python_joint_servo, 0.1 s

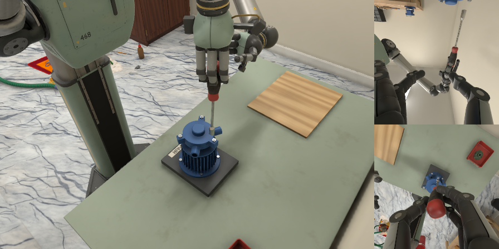R joints 145 -3 -135 79 -48 60 -126, 569 4 388, 4 4 -100, 50 -86 -1, 23, tips 0 -22 144, 23 9 147, 0 19 146, -23 9 146. L joints 85 72 -119 104 40 60 1, 484 180 314, 1 -98 21, 100 1 0, 48, tips 0 34 145, 23 -101 131, 0 -32 147, -23 -103 129. Torso joints 744. Base. Camera 869 -401 761, -48 49 -73, 75 66 -5
right.servo_j([2.526, -0.050, -2.359, 1.382, -0.843, 1.048, -2.192])
right.gripper.move(0.023)
right.move_thumb(0.000, -0.022, 0.144)
right.move_index(0.023, 0.009, 0.147)
right.move_middle(0.000, 0.019, 0.146)
right.move_ring(-0.023, 0.009, 0.146)
left.servo_j([1.477, 1.255, -2.072, 1.821, 0.702, 1.042, 0.023])
left.gripper.move(0.048)
left.move_thumb(0.000, 0.034, 0.145)
left.move_index(0.023, -0.101, 0.131)
left.move_middle(0.000, -0.032, 0.147)
left.move_ring(-0.023, -0.103, 0.129)
torso.move(0.744)
base.move(0.000, 0.000, 0.000)

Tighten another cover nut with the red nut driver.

right.servo_j([2.521, -0.046, -2.377, 1.398, -0.801, 1.029, -2.325])
right.gripper.move(0.008)
right.move_thumb(0.000, 0.010, 0.128)
right.move_middle(0.000, -0.026, 0.117)
right.move_ring(-0.023, 0.010, 0.146)
left.servo_j([1.475, 1.254, -2.072, 1.820, 0.704, 1.042, 0.022])
left.move_index(0.023, -0.103, 0.129)
torso.move(0.745)
